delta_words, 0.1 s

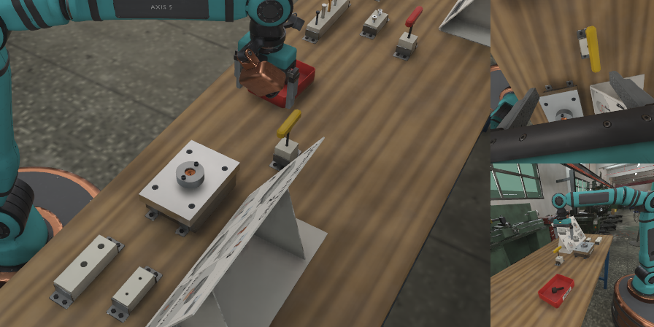R 57 839 988, 0 100 0, 85 0 -52, 110. Camera 1041, 1 73 68, 100 -2 0

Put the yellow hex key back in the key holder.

done
